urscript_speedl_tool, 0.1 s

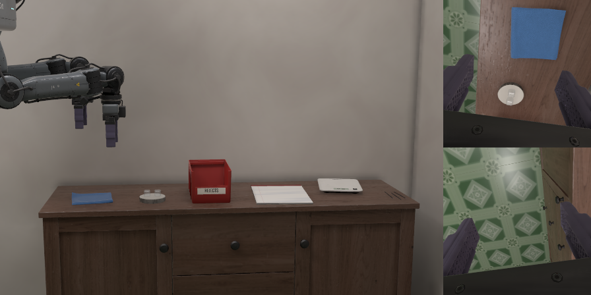R -356 305 1976, 0 100 0, -10 0 100, 94. L -512 279 2223, 0 100 0, -10 0 100, 94. Base. Camera 1380, 0 16 99, 100 0 0

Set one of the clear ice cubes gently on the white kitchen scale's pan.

speedl(in_tool([0.000, 0.000, 0.000, 0.00, 0.00, 0.00]), a=5) # right
rq_move(0) # right
speedl(in_tool([0.000, 0.000, 0.000, 0.00, 0.00, 0.00]), a=5) # left
rq_move(0) # left
set_base([0.077, 0.000, 0.00])
